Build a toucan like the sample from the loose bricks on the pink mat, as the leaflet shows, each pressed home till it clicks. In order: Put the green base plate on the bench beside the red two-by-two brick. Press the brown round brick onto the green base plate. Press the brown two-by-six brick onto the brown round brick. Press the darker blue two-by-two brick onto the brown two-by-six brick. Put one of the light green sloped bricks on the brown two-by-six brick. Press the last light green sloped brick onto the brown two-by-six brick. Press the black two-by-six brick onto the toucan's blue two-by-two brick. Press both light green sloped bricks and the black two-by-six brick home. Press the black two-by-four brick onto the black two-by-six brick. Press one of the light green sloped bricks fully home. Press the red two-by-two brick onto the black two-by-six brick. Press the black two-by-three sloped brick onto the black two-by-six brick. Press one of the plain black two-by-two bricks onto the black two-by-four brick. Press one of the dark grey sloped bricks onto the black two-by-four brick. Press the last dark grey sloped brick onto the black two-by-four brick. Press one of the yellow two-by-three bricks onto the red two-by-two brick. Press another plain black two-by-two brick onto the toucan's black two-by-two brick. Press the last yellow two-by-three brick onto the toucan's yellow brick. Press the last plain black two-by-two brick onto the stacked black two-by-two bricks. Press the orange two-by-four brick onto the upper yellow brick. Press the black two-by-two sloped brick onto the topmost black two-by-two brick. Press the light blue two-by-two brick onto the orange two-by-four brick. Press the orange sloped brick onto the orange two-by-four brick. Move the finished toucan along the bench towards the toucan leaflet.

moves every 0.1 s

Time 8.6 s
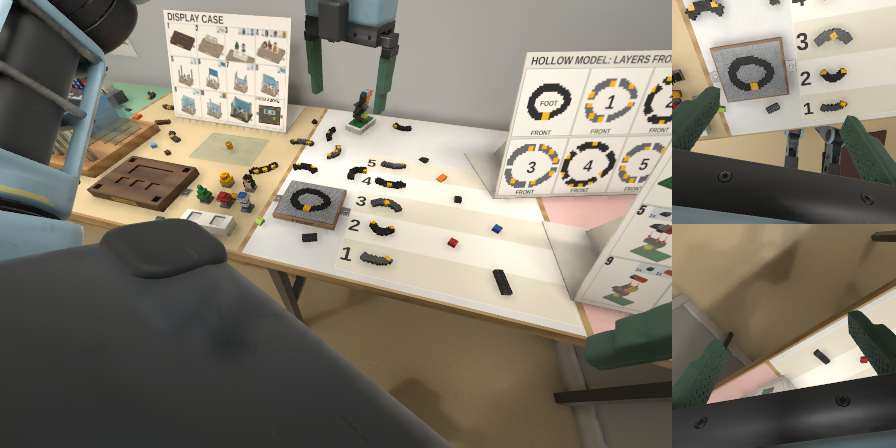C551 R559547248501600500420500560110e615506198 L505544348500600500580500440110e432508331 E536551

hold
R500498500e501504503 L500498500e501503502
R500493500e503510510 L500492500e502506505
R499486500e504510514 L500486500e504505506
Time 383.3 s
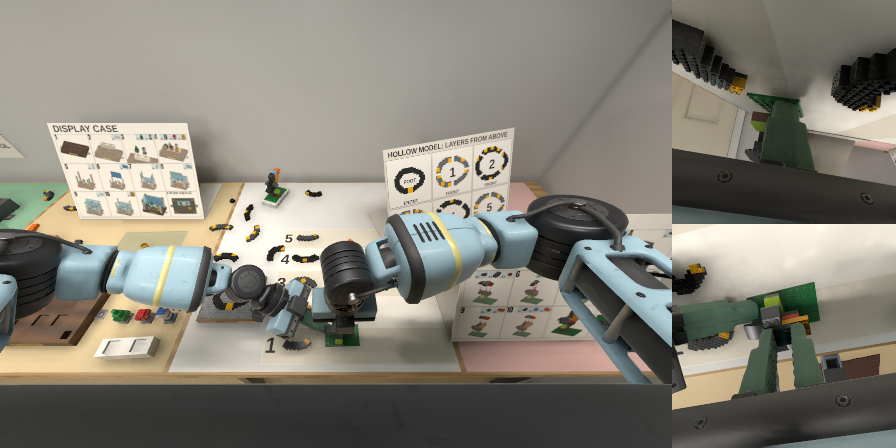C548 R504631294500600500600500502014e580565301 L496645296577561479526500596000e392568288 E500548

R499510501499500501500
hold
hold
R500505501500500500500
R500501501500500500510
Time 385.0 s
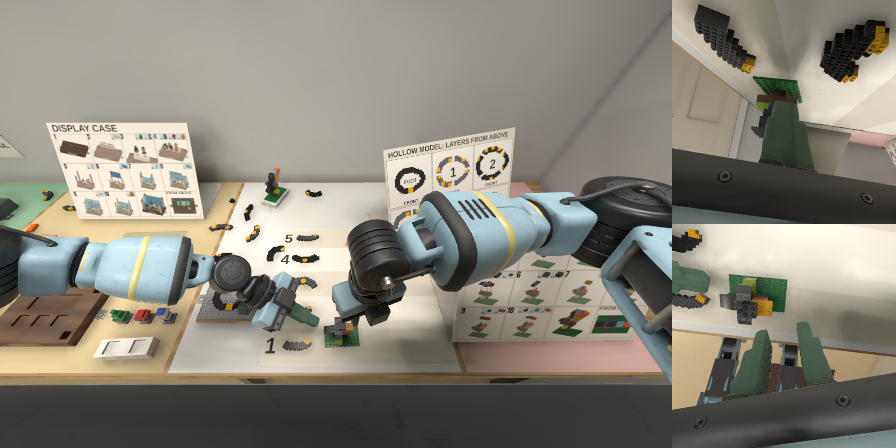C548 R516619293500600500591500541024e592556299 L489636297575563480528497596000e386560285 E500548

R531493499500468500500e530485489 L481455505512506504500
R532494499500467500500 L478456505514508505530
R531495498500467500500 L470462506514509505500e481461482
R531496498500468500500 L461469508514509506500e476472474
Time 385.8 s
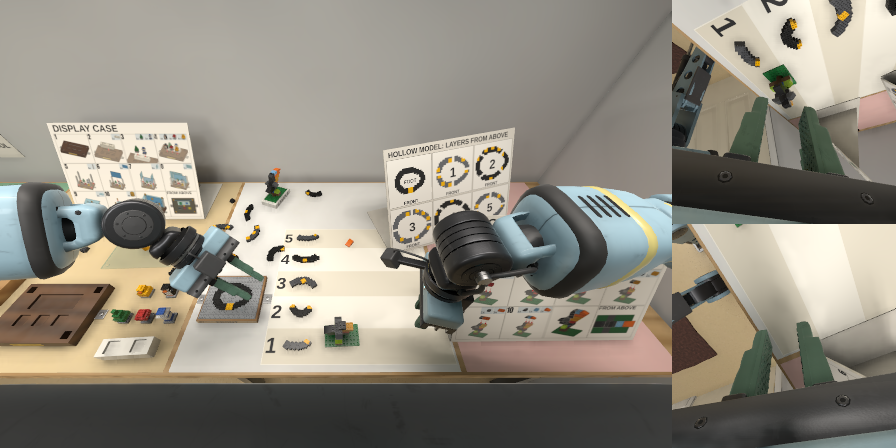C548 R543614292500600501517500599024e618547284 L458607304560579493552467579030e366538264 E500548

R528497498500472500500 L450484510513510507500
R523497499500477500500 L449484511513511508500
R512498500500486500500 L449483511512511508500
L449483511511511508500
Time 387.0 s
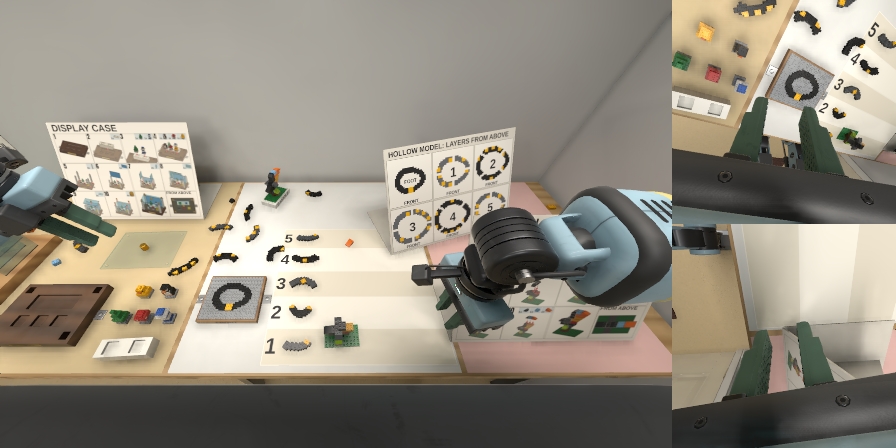C548 R552612291500600500483500599024e627546275 L392584317530594517591467523030e355541234 E500548

L449482511509512511500
L449482511509512511500e499496497
L449482511508512511500e499495499
L449482511508512512500e501495502
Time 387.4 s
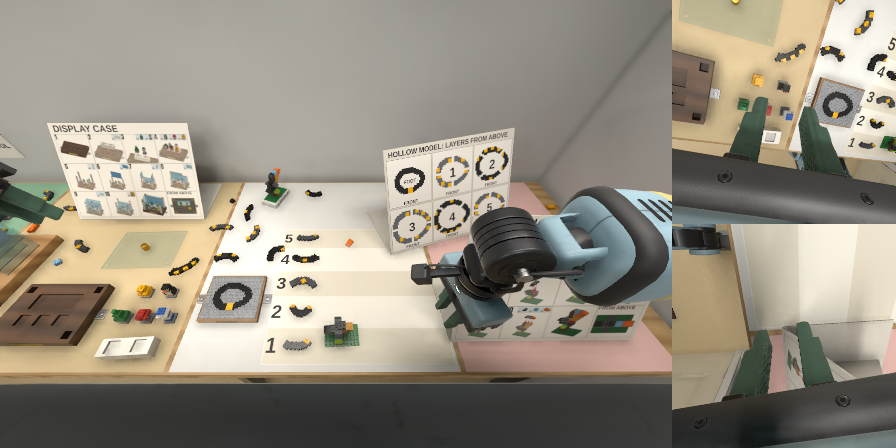C548 R552613292500600500483500599024e627546276 L370576323519595525598480502030e355541233 E500548

L450483510507511512500e501496504
L452482510507511512500e501495505
L461486508505509510500e501495506
L473490506504506507500e501496505
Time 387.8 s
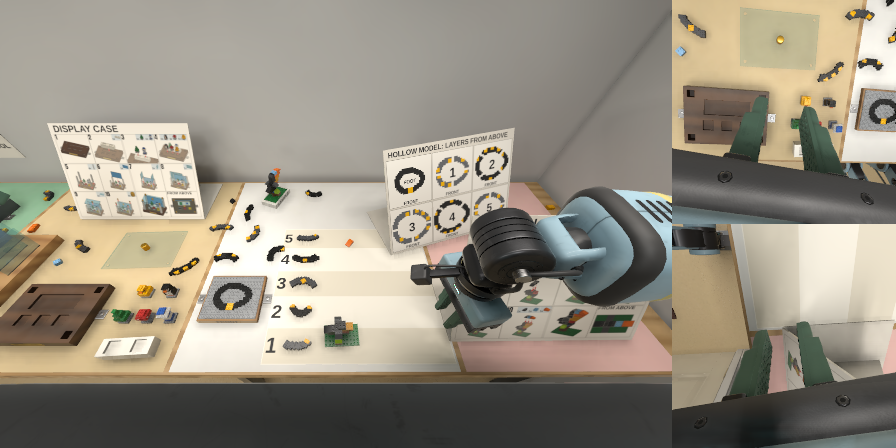C548 R552613291500600500483500599024e627546276 L351569326508594532599496485030e355539235 E500548

L486495504e501498503
Le500499502
hold
L500500500
B500500499
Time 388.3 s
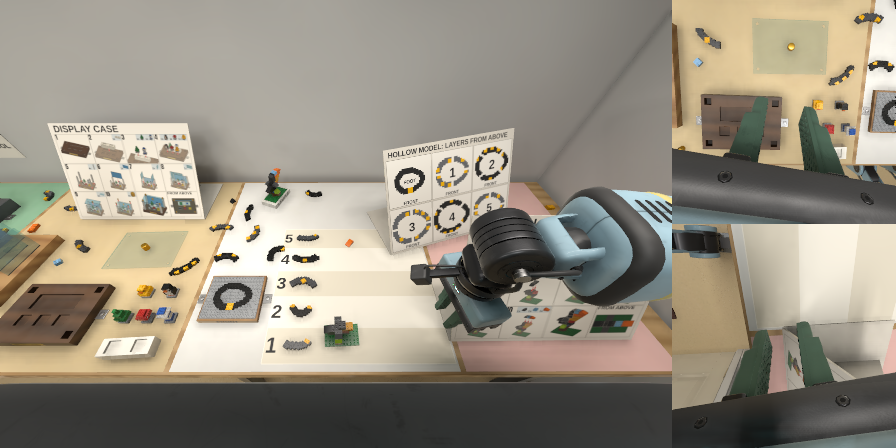C548 R552613291500600500483500599024e627546276 L347568327506594534598500483030e355538236 E500548

L500500500 B500497492
B501492478
B502487462
B503482448
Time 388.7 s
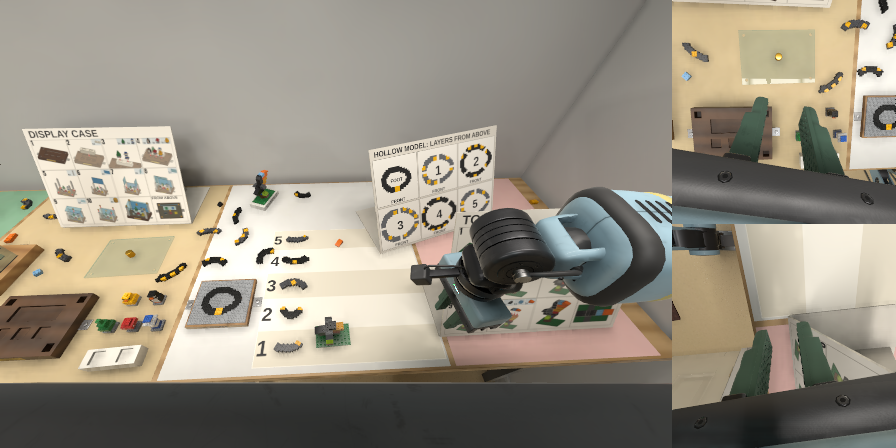C548 R553613291500600500483500599024e627546276 L347568328507594534598499483030e356539236 E500548

B503478438
B503476431
B502475429
B502476431
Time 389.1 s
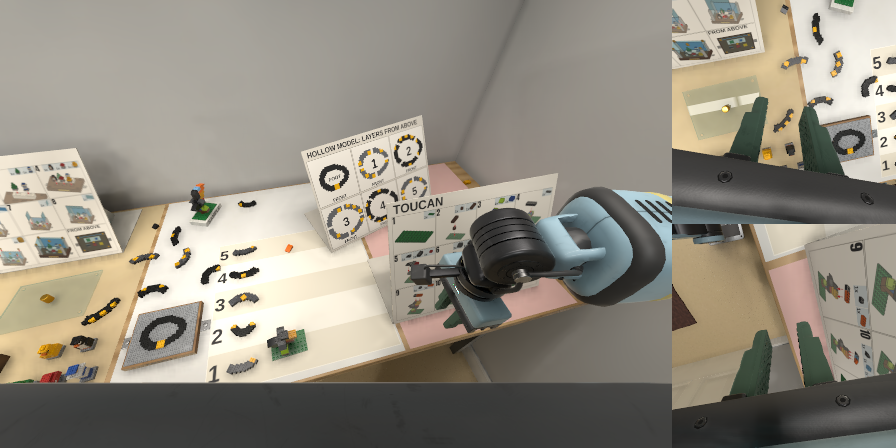C548 R552613291500600500483500599024e627546275 L347568327506594534599500483030e355538236 E500548

B502478437
B502482446
B502486458
B502491473
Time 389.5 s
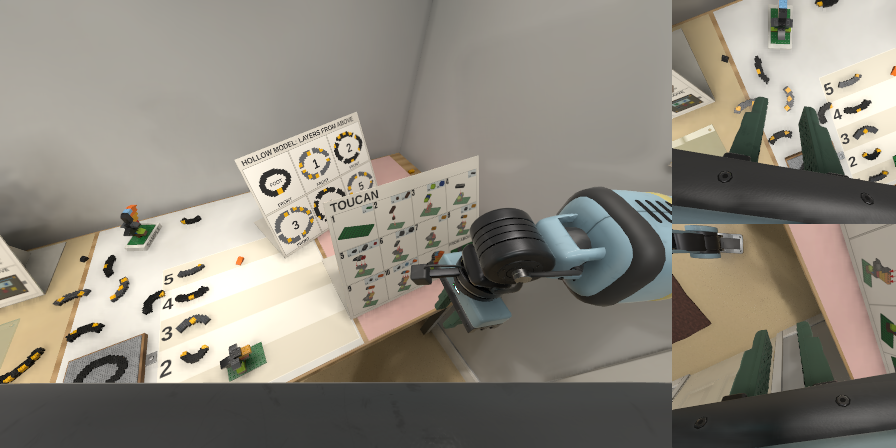C548 R552613291499600500483500599024e626546276 L347568327506594533599500483030e355538236 E500548

B501496488
B502497490
B506493478
B510487460
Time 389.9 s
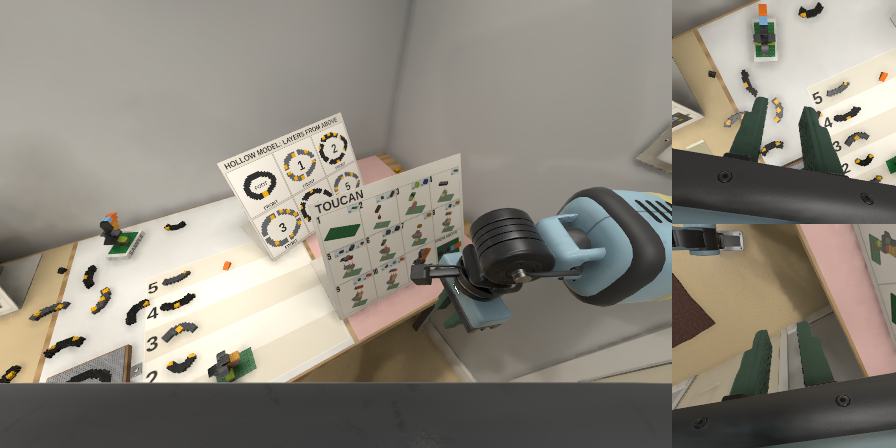C548 R553613292500600500483500599024e628546276 L347568328507594534599499483030e356539237 E500548

B513481446
B516478436
B517477432
B516477433
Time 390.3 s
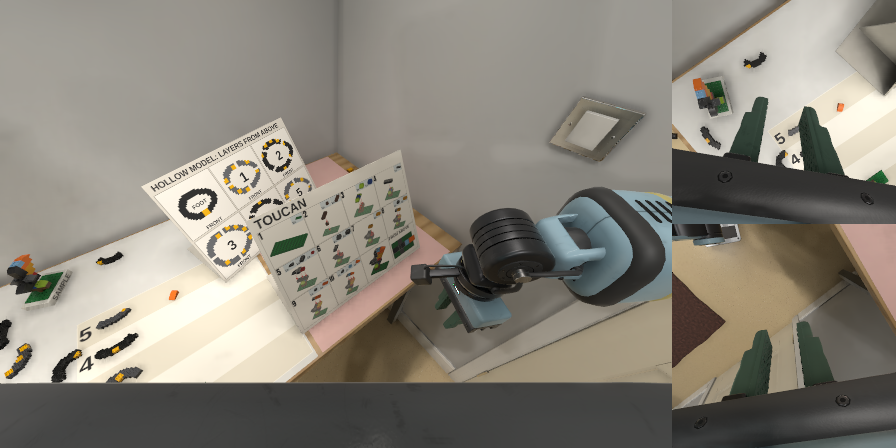C548 R552613291500600500483500599024e626546275 L347568327506594534599500483030e355538236 E500548

B514479439
B512483448
B509487462
B505493478
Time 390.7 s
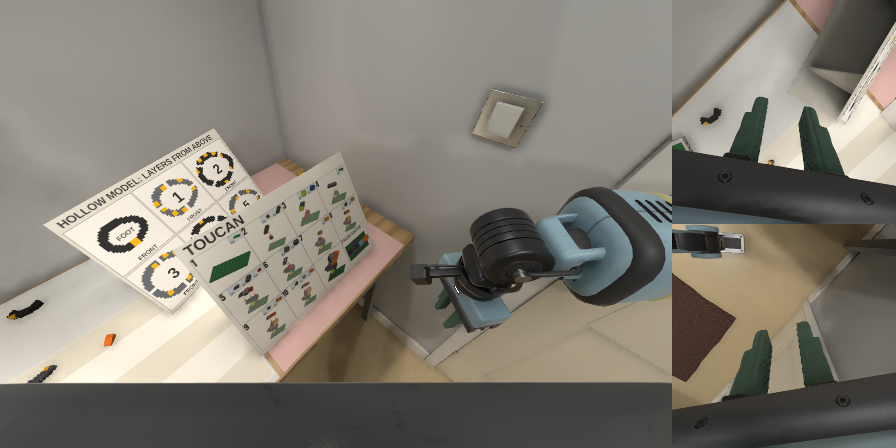C548 R552613291499600500483500599024e626546275 L347568327506594533599500483030e355538235 E500548

B503497490
B507497485
B515493469
B522489451
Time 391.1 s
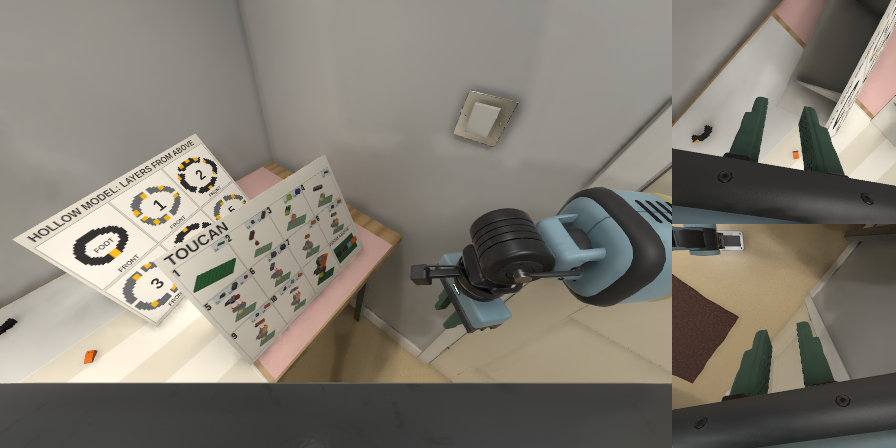C548 R553613292500600501483499599024e628546277 L347568328507594534599499483030e356539237 E500548

B527485440
B530484436
B529484438
B524487446
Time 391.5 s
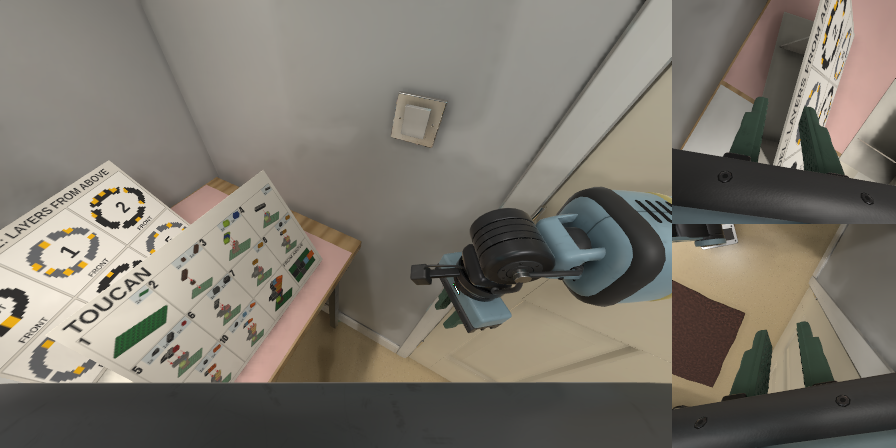C548 R552613291500600500483500599024e627546275 L347568327506594533599500483030e355538235 E500548

B518490460
B510495477
B505498489
B510499484
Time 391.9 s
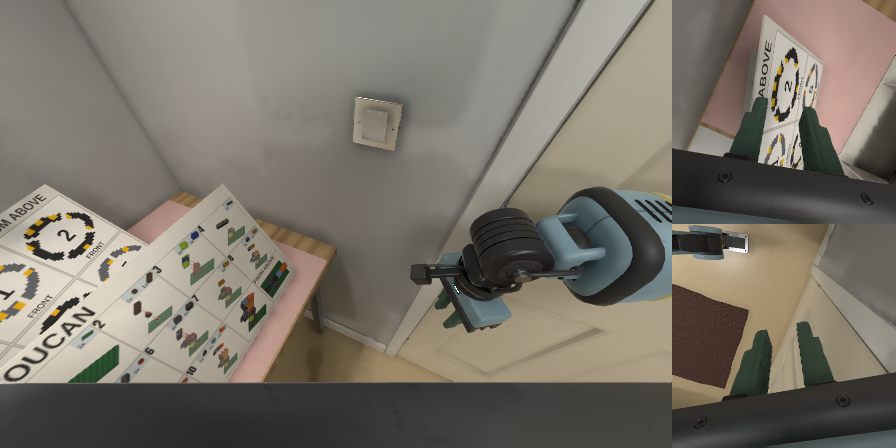C548 R552613291499600500483500599024e626546275 L347568327506594533599500483030e355538235 E500548

B521498467
B532496450
B538495442
B538495442
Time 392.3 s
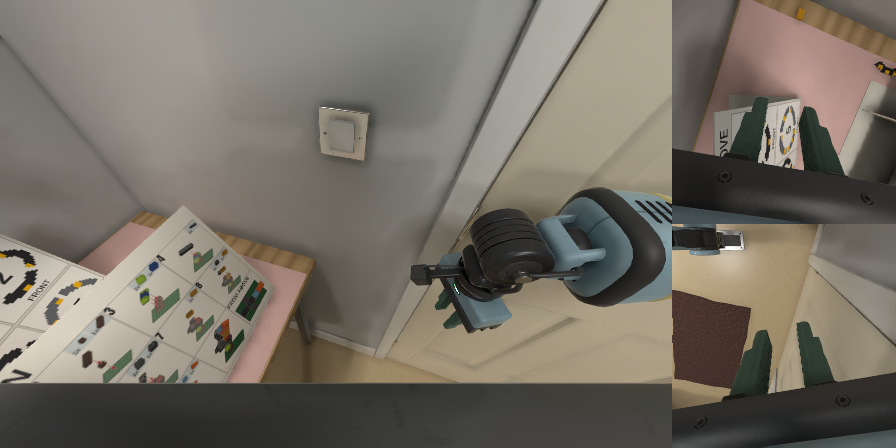C548 R552613291500600500483500599024e627546275 L347568328506594534598500483030e355538235 E500548

B533496449
B523497464
B511499483
hold
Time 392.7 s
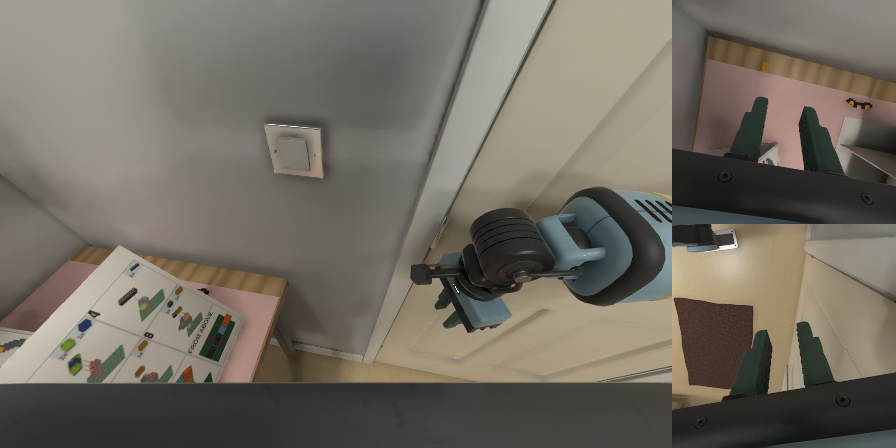C549 R552613291499600500483500599024e626546274 L347568327506594533599500483030e355538235 E500548

hold
hold
hold
hold
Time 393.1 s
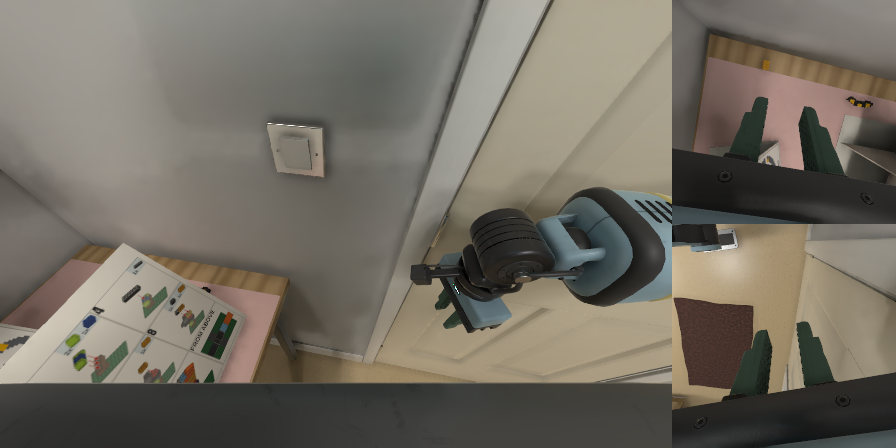C548 R552613291500600500483500599024e627546276 L347568327506594534599500483030e355538236 E500548

hold
hold
hold
hold
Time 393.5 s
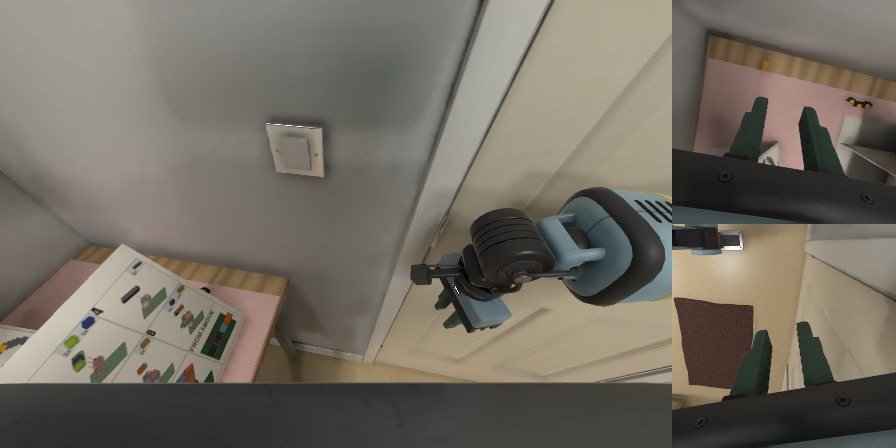C548 R552613291500600500483500599024e627546276 L347568328506594534599500483030e355538236 E500548

hold
Re500501500 Le500495499
hold
hold
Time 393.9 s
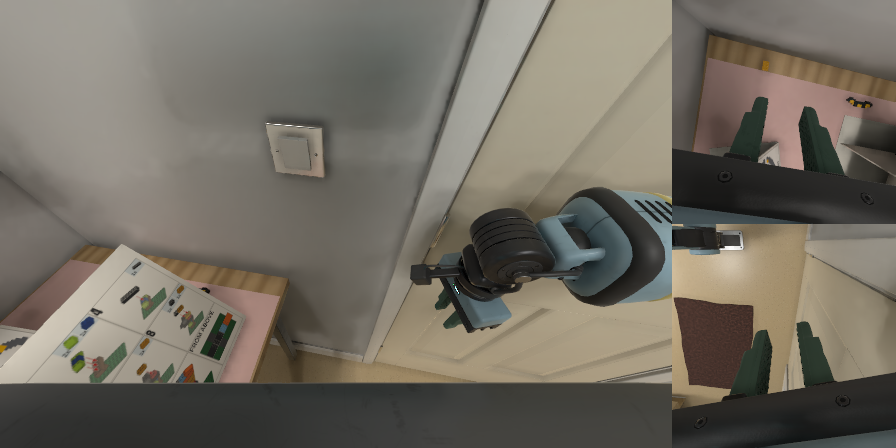C548 R552613291500600500483500599024e627546276 L347568327506594534599500483030e355537235 E500548

Re500499500 Le500494499
hold
L501499500e502494498
Le502493499
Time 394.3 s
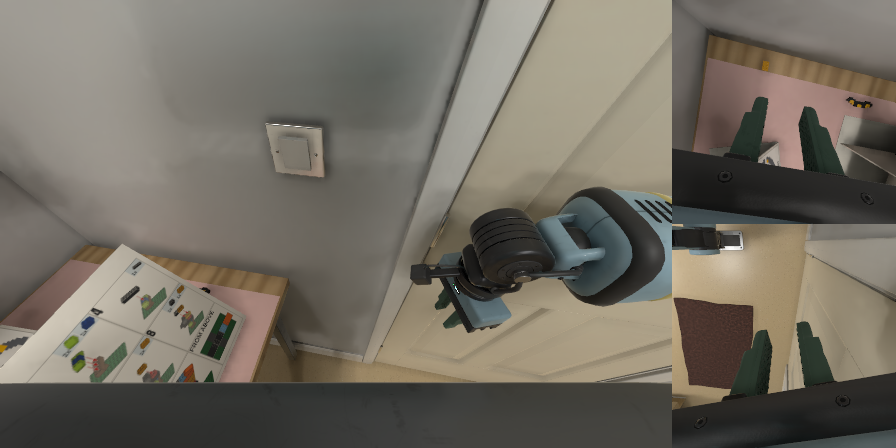C548 R552613292500600500483500599024e627546276 L347568327506594533599500483030e355535235 E500548

L500500501
hold
L500500500
hold
hold
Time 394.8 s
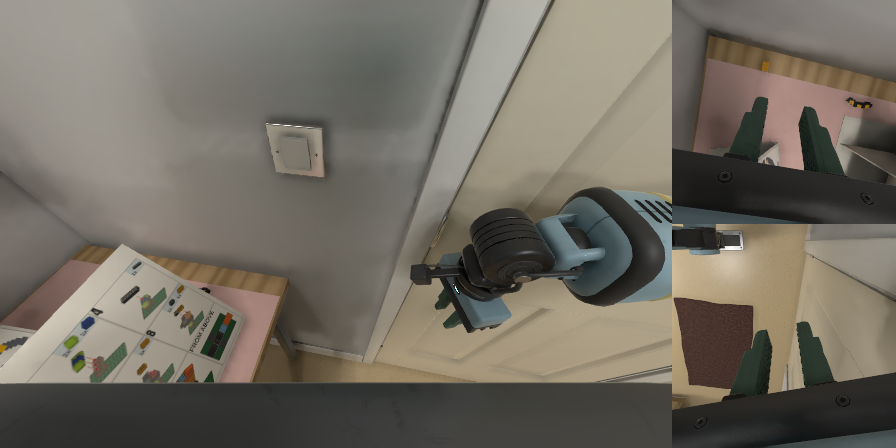C548 R552613291500600500483500599024e627546276 L347568328506594534599500483030e356534235 E500548

L499513502
L497526503
L496536504
L495539505500501500500e498511502
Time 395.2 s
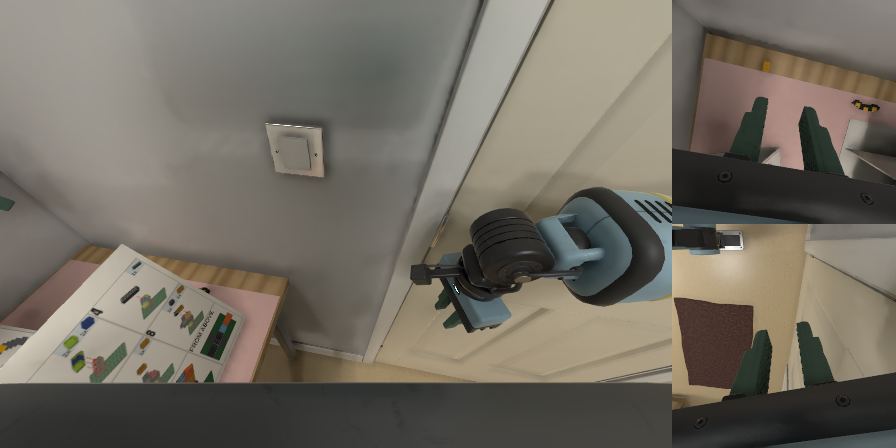C548 R552613291500600500483500599024e627546276 L346577329506594534599500483030e355536235 E500548

Re501502500 L495541506e500512504
L495541506e501510505
L496540506e502506505
L496542505e502507507
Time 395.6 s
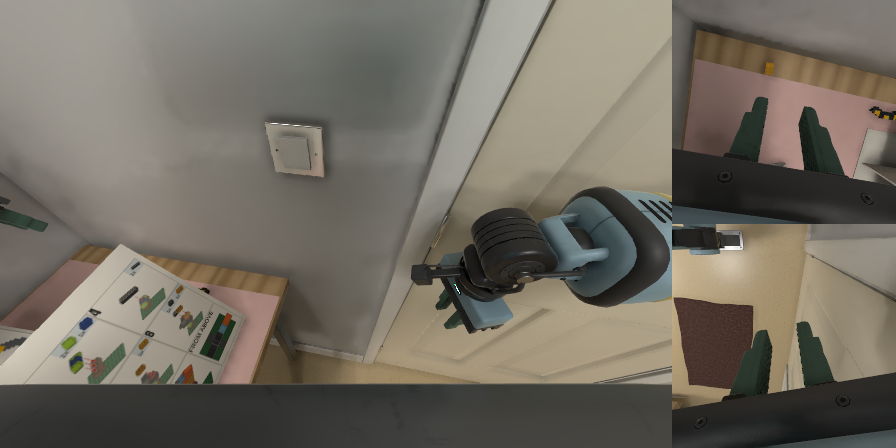C548 R552613291500600500483500599024e627546275 L344595331506594533598500482030e355540237 E500548

L496541505e503507509
L495540506e503508512
L495541506501501500500
L496541505
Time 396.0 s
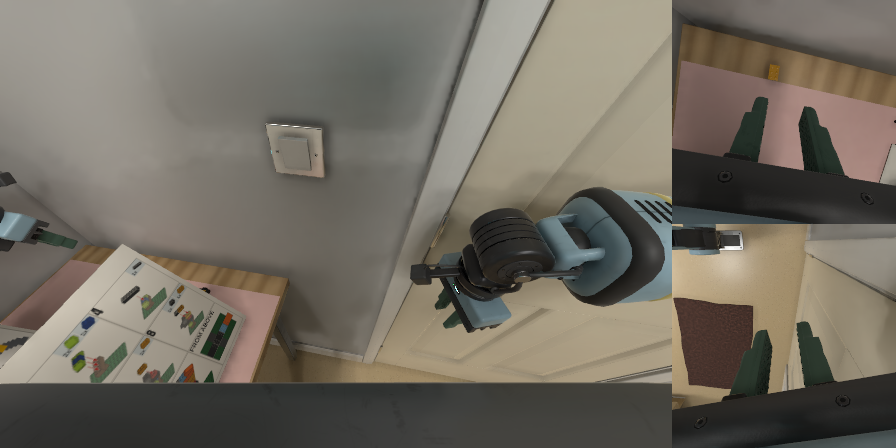C548 R552613291500600500483500599024e627546276 L342614334507594533598499481030e356543243 E500548

L496532504
L497523503500500501500
L499512502
L500504500
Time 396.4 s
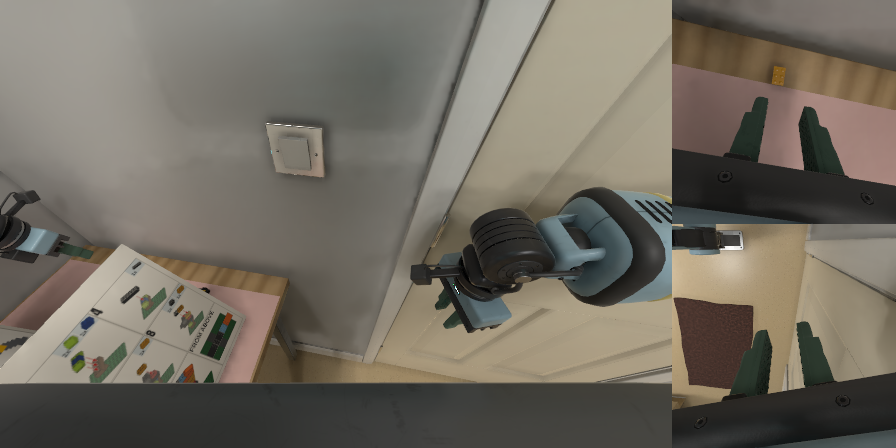C548 R552613291500600500483500599024e627546276 L341624335506594533598500481030e358546247 E500548

hold
hold
hold
hold
L500512506500498500500
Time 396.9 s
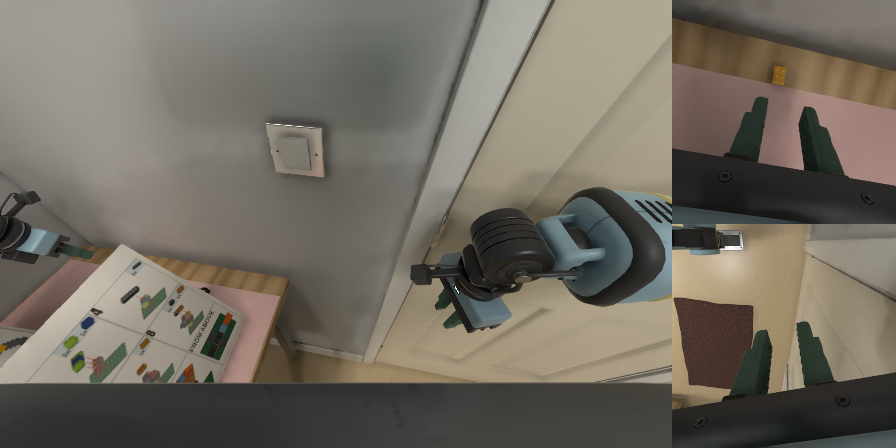C548 R552613291500600500483500599024e627546276 L341625335506594533598500481030e358546247 E500548

L500525511500497500500
L500533514500496500500
L499531513500496500500
L500524510
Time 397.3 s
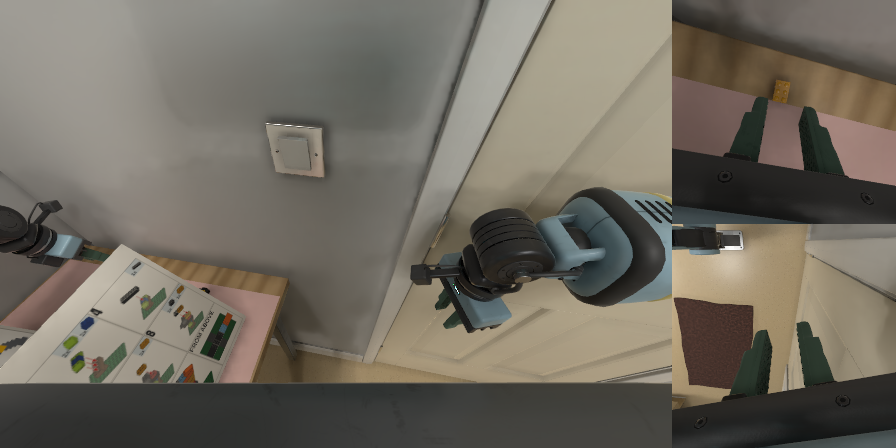C548 R552613291500600500483500599024e627546276 L341637340505594534599500486030e362551256 E500548

L500517507
L500514505
L500513505
L500512505
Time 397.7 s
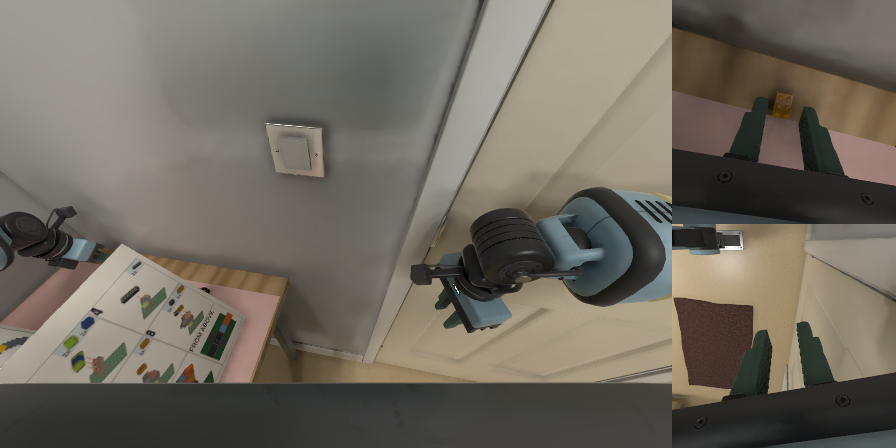C548 R552613291500600500483500599024e627546276 L341644343505594534599500487030e365556262 E500548

L501511504
L500507502
hold
L500500500
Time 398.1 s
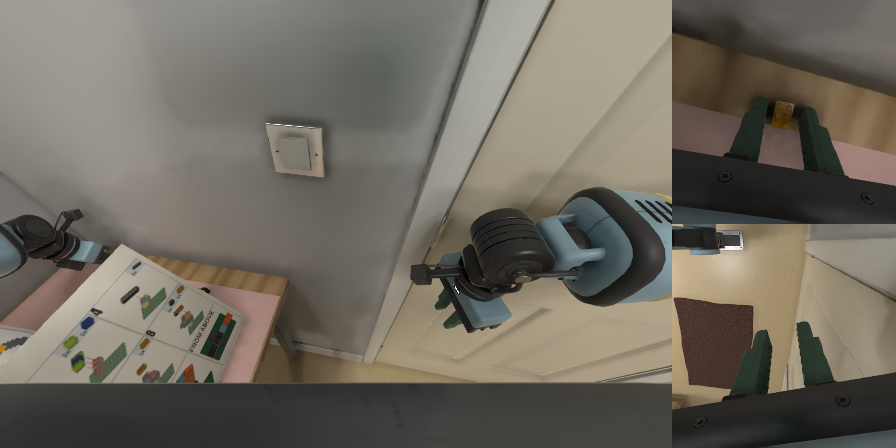C548 R552613291500600500483500599024e627546276 L341647344505594534599500487030e367558264 E500548

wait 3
L500501499
L499501498500500500470
hold
hold
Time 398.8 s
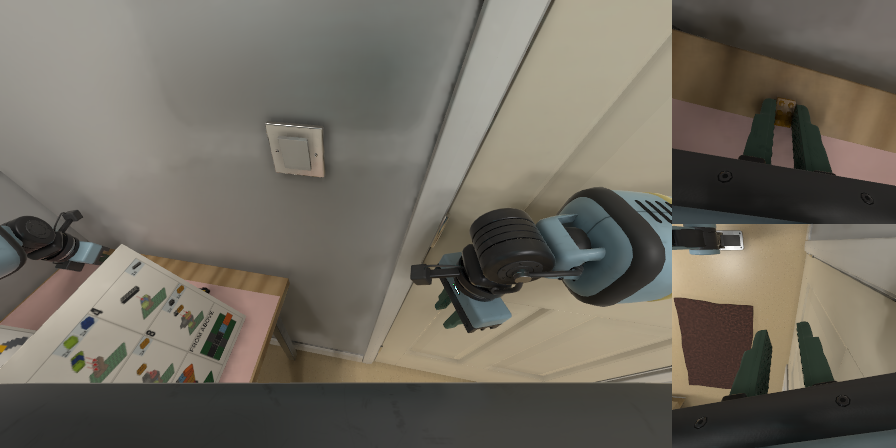C548 R552613291500600500483500599024e627546276 L341647344504594534599500487015e366558263 E500548

hold
L501499500
L500490497e496489495
L499479493
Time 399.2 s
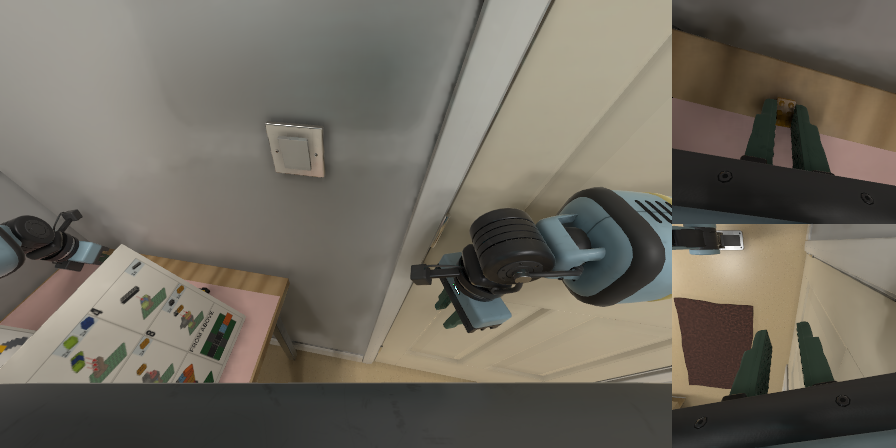C548 R552613291500600500483500599024e627546276 L341645343504594534599500487015e366556262 E500548

L499472490
L499470489
L500469490
L501468491
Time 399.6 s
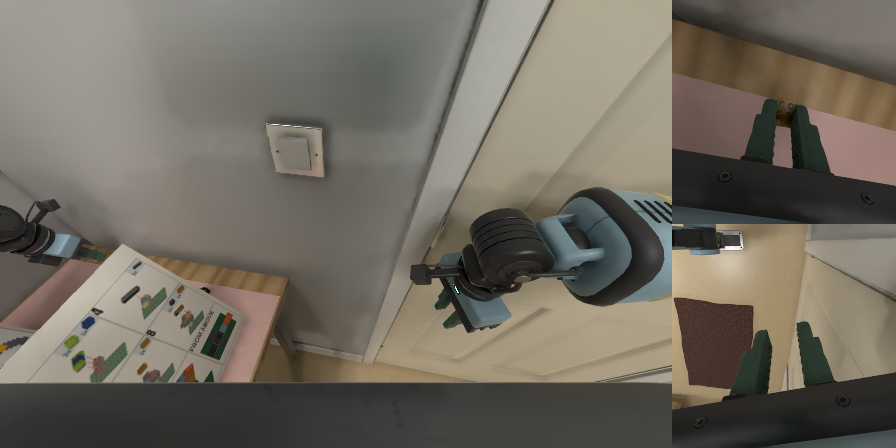C548 R552613292500600500483500599024e627546276 L341633339504594534599500487015e360549254 E500548

L502463492
L504457492
L506452492
L506449492
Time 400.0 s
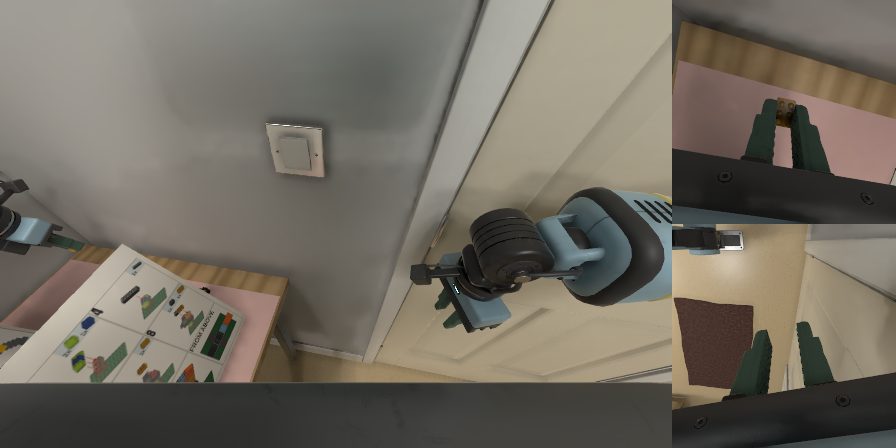C548 R552613292500600500483500599024e627546276 L342614335504594534599500487015e357544244 E500548

L506448492
L507448493
L507448493
L507448493
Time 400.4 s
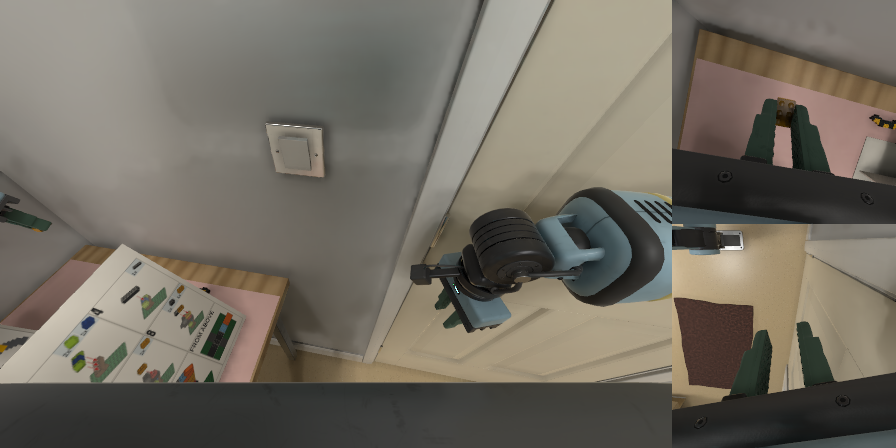C548 R552613292500600500483500599024e627546276 L345592332504594534599500487015e355542237 E500548

L506448492e499491495
L506450492e499490498
L505460494e500492500
L504474496e500495502
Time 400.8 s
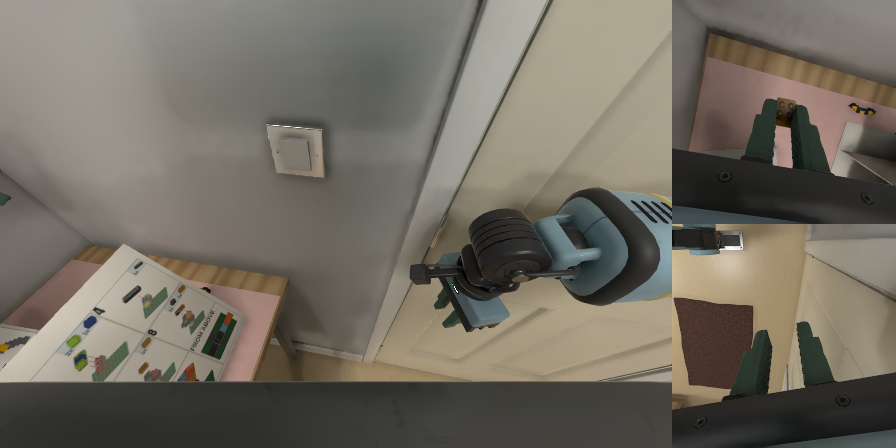C548 R552614292500600500483500599024e626546276 L347571329504594534599500487015e355539236 E500548

L502485499e501497502
Le500499502
hold
hold
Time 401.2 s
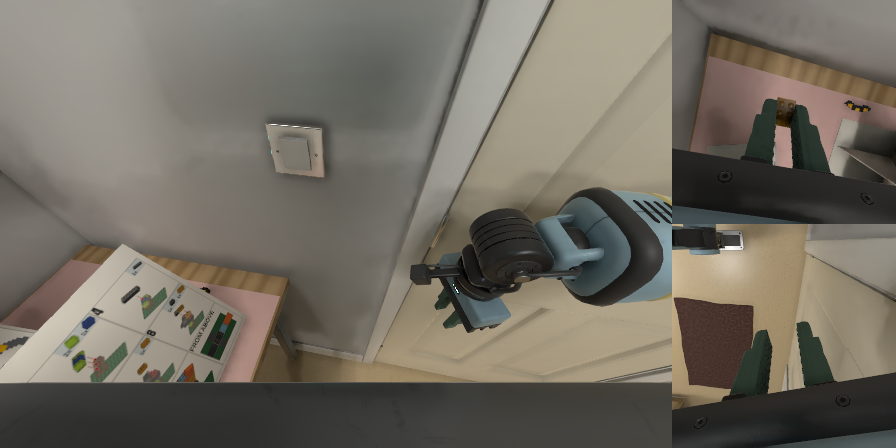C548 R552613292500600500483500599024e627546276 L348567328504594534599500487015e355538236 E500548

B499500501
L500500500 B493500511
B482501528
B470501545
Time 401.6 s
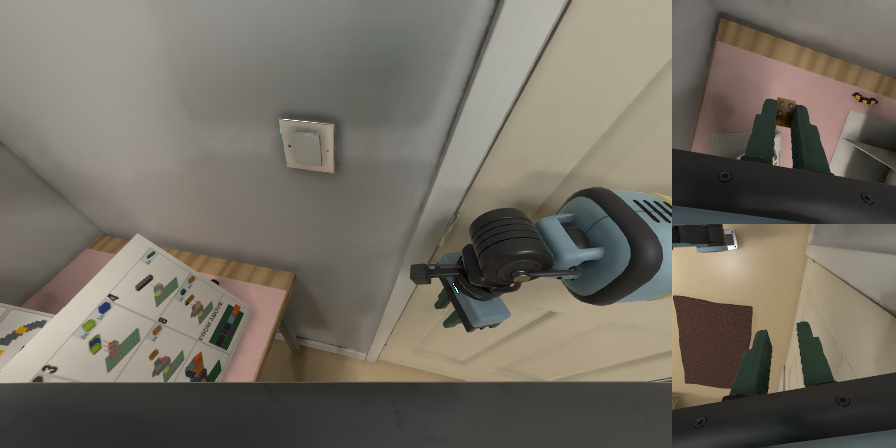C549 R552614291499600499483500599024e627546274 L348568328504594533599500487015e356538239 E500548

B462501555
B460501559
B464501554
B473501542
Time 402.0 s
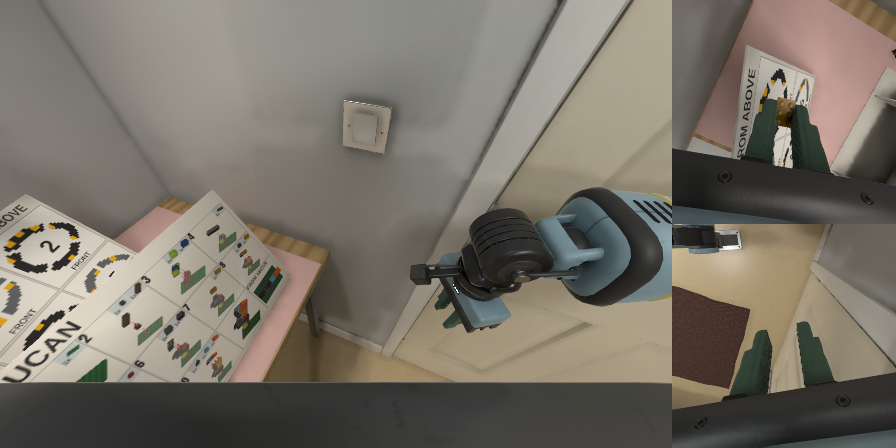C548 R552613292500600500483500599024e628546276 L348567328505594534599500487015e356538241 E500548

B485500523
B494501511
B493504516
B486507533
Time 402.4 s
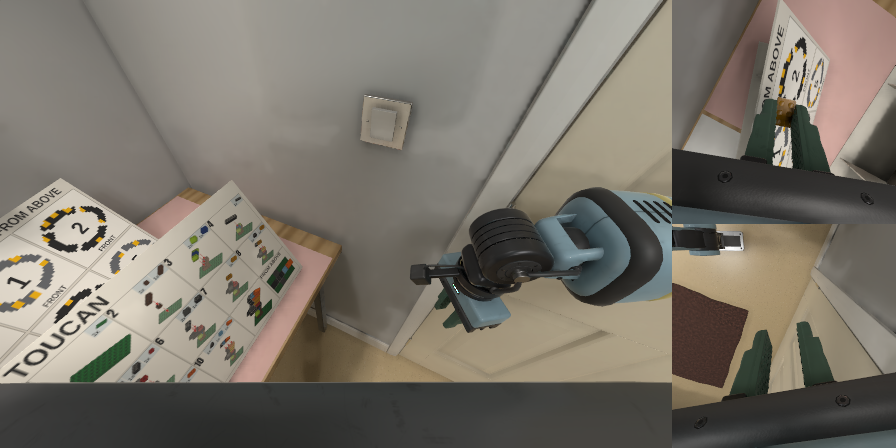C549 R552614291499600500483500599024e627546273 L348567328504594533599500487015e355538237 E500548

B477510550
B470512561
B468513564
B470512561
